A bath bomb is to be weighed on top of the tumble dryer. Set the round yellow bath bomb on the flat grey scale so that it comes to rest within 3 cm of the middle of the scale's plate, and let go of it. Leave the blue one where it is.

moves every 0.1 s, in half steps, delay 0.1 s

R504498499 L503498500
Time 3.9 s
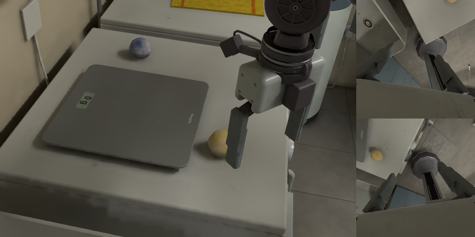C538 R577603440500600500584500554104e638532443 L533613372500600500584500554104e548530312

L503504511501500501500
L501512533503500503500
R503500500 L501522558507498504500
L501530578511498508500
L500538591516498510500
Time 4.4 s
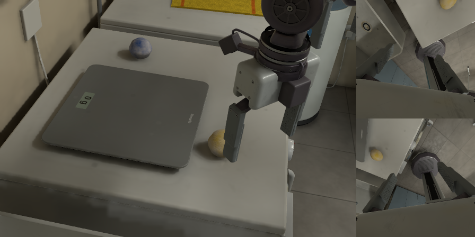C538 R577602440500600500584500554104e638532443 L533615378499600502584500555104e546530316

L499544600518496513500
L497548605521496513500
L499550603523496514500e453526575
L499550595521498513500e455532574
L497550582518498510500e460534571
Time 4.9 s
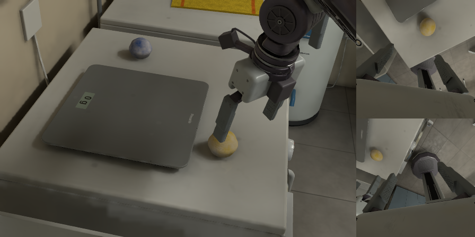C538 R577603441500600500584500554104e638532443 L532627404488598517582501557104e538532333

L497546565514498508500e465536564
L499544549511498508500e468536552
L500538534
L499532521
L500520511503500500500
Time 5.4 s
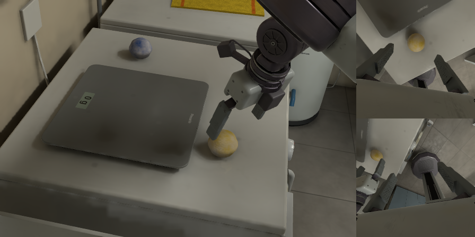C538 R577603440500600500584500554104e638532443 L531638417482595524581501558104e530539348

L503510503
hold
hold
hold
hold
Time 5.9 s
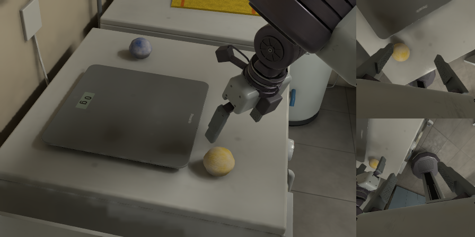C538 R577603440500600500584500554104e638532443 L531641418482595526581500558104e529540350

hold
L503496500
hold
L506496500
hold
